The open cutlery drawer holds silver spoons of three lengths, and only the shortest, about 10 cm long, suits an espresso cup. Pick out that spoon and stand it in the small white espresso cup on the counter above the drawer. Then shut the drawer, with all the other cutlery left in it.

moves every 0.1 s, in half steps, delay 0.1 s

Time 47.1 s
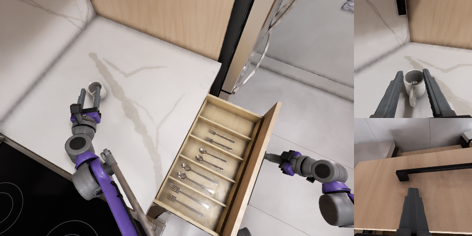C569 R580711292457582538434500425000e604588202 L417660341486526595599500515040e486617202

R434500532503500505500 L510450439
R418500542503500505500 L506454438500500500520
R408500546503500507500 L504454438
R403500547505500507500 L508452438500502500510
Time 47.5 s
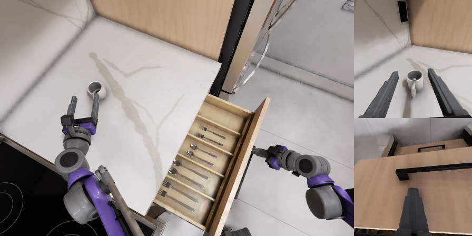C569 R567711298456580540434501425000e602590205 L419649327485526595599500515060e491605192

R403500549505500507500 L508452438
R401500549505500507500 L507456442500500498510
R401500549505498507500 L503466454
R401500549505498507500 L501478468
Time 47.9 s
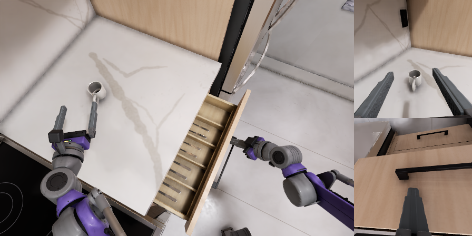C569 R548711308453577543433501426000e597594212 L421639314486526595599500515080e497596182

R401500549503500507500 L500490486
R401500549503500507500
R403500549505498507500 L498502502
R406500546505498507500
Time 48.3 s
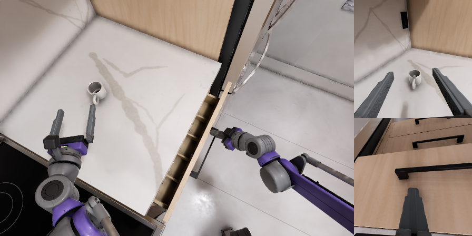C569 R529711318451575544433501425000e590599219 L422637311486526595599500515080e500594179

R417500539505500507500
R432500534
R450500524
R461500516501500504500
